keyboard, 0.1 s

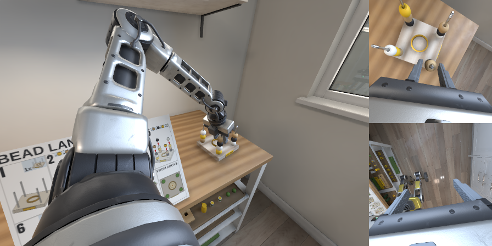R 399 20 -276, 0 100 0, 47 0 -88, 110. L 158 349 476, 29 91 28, 70 0 -71, 39. Base. Head 62 30. Camera 466, 0 50 87, 100 0 0

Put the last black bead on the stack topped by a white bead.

L> r2
